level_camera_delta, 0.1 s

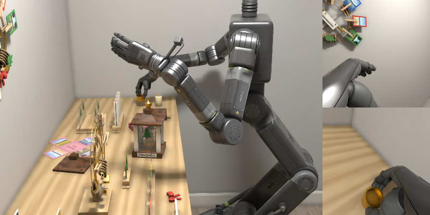R -122 689 2273, -22 97 -13, -51 0 86, 41, tips 15 18 124, 24 73 125, 6 73 125, -10 41 57, -21 41 52. L -114 260 1529, -36 -18 92, 85 36 40, 96, tips 15 12 123, 21 -106 124, 4 -106 125, -13 -107 122, -28 -104 102. Base. Camera 752, -1 32 95, 100 2 0

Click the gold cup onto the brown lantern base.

R501495498500500500485t501518496i499491498m500491497r500502499l500501499 L500500500
